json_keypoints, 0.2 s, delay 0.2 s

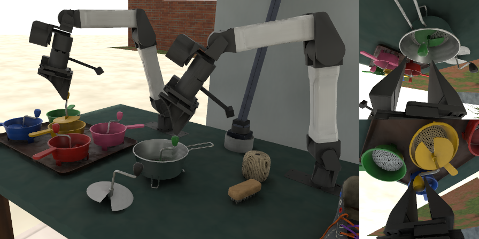R 387 -464 154, 23 -13 -97, 54 84 1, 19. L 301 -33 135, 27 -43 -86, 85 53 0, 46. Camera 881 438 402, -74 -60 -31, -64 76 6
{"right": {"points": [360.0, -448.5, 270.2, 376.6, -480.8, 154.2, 397.7, -448.0, 154.6]}, "left": {"points": [268.8, 19.3, 238.4, 329.2, -15.4, 135.3, 273.6, -50.1, 135.2]}}

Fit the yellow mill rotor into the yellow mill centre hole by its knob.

{"right": {"points": [363.7, -446.5, 237.3, 383.1, -473.9, 121.1, 398.3, -449.2, 121.5]}, "left": {"points": [268.7, 19.5, 238.3, 329.2, -15.3, 135.3, 273.6, -50.0, 135.2]}}
